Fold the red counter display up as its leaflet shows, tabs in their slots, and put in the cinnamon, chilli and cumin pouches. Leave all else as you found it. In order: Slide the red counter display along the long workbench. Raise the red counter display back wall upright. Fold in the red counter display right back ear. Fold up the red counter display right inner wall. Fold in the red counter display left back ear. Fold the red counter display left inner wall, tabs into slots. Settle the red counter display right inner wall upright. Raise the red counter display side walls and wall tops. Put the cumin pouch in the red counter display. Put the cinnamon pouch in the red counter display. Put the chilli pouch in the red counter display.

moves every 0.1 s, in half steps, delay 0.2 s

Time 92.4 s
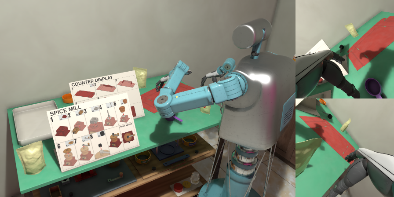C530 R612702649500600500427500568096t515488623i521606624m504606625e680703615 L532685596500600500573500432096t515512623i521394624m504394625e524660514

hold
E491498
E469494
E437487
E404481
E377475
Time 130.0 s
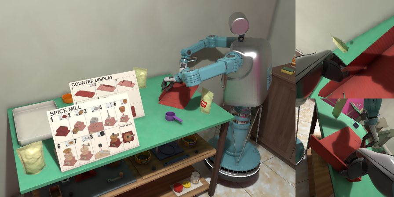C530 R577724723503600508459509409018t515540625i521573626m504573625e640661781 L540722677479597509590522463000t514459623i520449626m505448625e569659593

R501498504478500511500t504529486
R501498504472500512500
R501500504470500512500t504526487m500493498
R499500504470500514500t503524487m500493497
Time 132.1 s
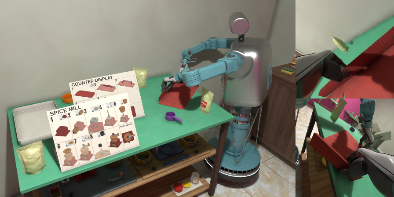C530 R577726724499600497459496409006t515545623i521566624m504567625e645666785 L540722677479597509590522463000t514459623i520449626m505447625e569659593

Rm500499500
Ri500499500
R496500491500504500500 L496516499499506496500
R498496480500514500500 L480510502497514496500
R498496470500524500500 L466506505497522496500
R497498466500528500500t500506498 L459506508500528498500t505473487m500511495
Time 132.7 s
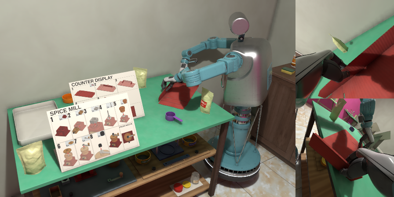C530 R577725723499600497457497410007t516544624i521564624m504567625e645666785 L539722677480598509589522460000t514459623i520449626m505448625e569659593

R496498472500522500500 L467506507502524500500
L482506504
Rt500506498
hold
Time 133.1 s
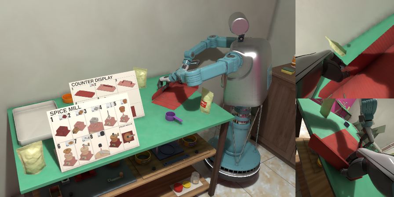C530 R577725718499600498443497418006t516544624i521564624m504567625e644662784 L532722678483598511582521447000t514459623i520449626m503448625e570657590

hold
R498496498t500503499 L502502502t502486494i500511495m501506497
Rt500493500i500503500m500502500 L502498502t499500500i500501500m500501500
R498494498t500483501i500506501m500504501 L500494502t500501500i500499500m500499500
R500488498t500483500i500506501 L500484500500500500500t500501500i499498500m500498500
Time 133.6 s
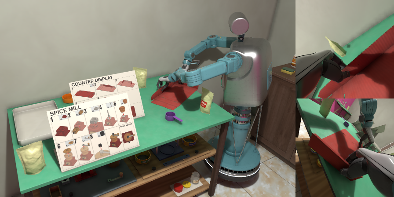C530 R577725718499600498443497418006t516545624i521564624m504567625e643662784 L532722678483598511582521447000t514460623i521449626m502448625e570657590

R500454498t499483500e499468506 L497454496501492496500t501501499i499498499m500497499e504476497
R496422499500506500500t499490500e502448508 L495430495502482489500t501501500i500494501m500497500
R487426497500528502500m500501500 L492440489502468481500t501508500i500486500m500491500
R478454492498550502500 L489470486503456475500t501515500i500477498m501487500
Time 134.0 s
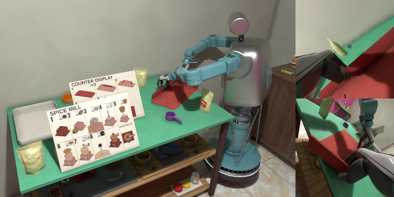C530 R577721718499600497442497418027t515528624i521570625m504570626e643659785 L532718678484598511583520448001t513463624i520449626m502446625e571655590

R471480489498562502500 L487488484505450473500t501519500i500481499m501484500
R467492490499566504500 L487492484507450472500t501519500i501482499m501486500
R467498490499568504500 L486494482507450472500t500512500i501489500m501486500
R467498490499570504500 L486494482505450473500t500505500
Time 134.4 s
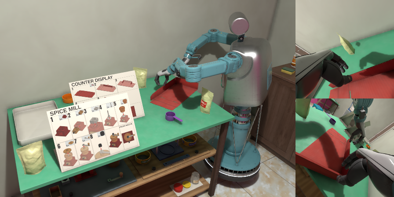C530 R573710716496600498421496439034t515522624i521570625m504571626e642649784 L530709675497599511596506474028t515476624i520431625m503434625e569651592

R467500490499570504500 L486494482504450471500
R467498490499568504500e463508446 L487494484504452471500
R469500490501568504500e461504439 L488494482505452473500
R467500490501568504500 L488494482505450473500e491488518
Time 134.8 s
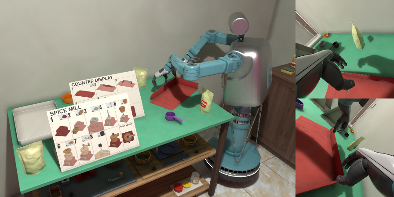C530 R566709715493600500402493483034t515522624i521570625m504571626e636650777 L528708672512598517599486510052t515487624i521420625m504420625e567650595

R467502488499568504500e465536428 L488496482505450473500
R469506490499566504500e470562422 L488496482505450473500
R476528493500554502500e482576430 L488496482505452473500
R483548495500538500500e490566443 L484496481505452473500
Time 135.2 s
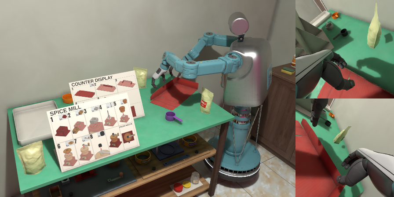C530 R559709713491600503405490531034t515522624i521570625m504571626e628653763 L526707669524593527584466542052t515486624i521420625m504420625e566648599

R491564498500520500500e499556464 L462502481503458475500
R496562499e506554480 L442514485504466481500
R500542500e509540492 L441544492502480489500
L454568495
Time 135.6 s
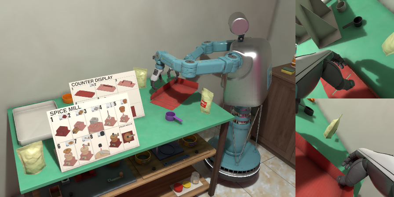C530 R555717712492600505419490557034t515522624i521570625m504571626e626666752 L522706665530587540557450565052t515486624i521420625m504420625e564648603

L475554497
R500502500
hold
hold
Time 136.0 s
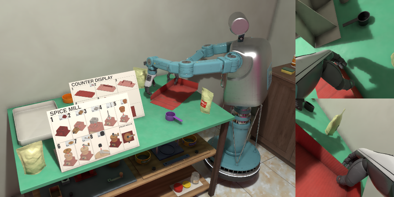C530 R555722712492599506419490557034t515522624i521570625m504571626e627671751 L513716664531585543548447570052t515486624i521420625m504420625e562652610

hold
hold
hold
R502500500
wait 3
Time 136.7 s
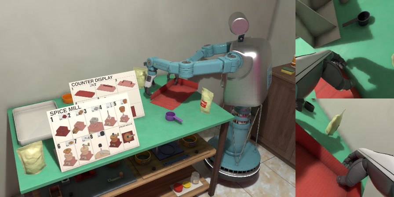C530 R555723712492599506419490557034t515522624i521570625m504571626e627671751 L512716664531585543549447570052t515486624i521420625m504420625e562652609

R500500498t500505500i500496500m500494500
R499500494 L500500498
R498500490t500505500i500496500
R498500492t500504500i500496500m500494499 L499500496
R499500496t500504500i500496500m500494500
Rt500504500i500496500 L498500498
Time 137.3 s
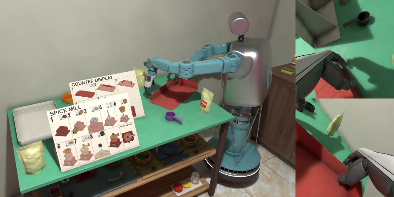C530 R555723711492599506419490557025t515527624i521567625m504566626e627671750 L512716664531585543549447570052t515486624i521420625m504420625e562652609

Rt500504500i500496500m500495500 L498500498
Rt500504500i500496500m500495500 L500502498
Rt500504500i500496500m500495500 L499500496
Rt500504500i500496500m500495500 L499500496
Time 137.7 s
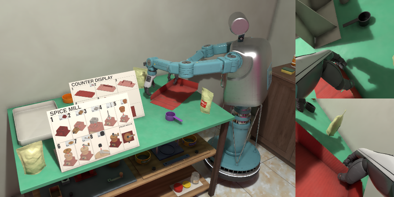C530 R555723710492599506419490557015t515531624i521562625m504560626e627671749 L512716663531585543549447570052t515486624i521420625m504420625e562652609

Rt500504500i500495500m500494500
Rt500504500i500495500 L500500498
Rt500504500i500495500
Ri500495500
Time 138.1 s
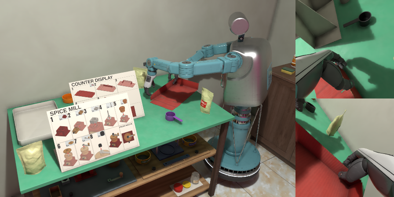C530 R555723710492599506419490557005t515536624i521558625m504554626e627671749 L512716663531585543549447570052t515486624i521420625m504420625e562652609

Rt500505498i500497498m500497498
R500500500t502516493i499491495m500493496
Rt503527488i499485492m501489494
R500504500t504528486i499484492m501489494 L504502497
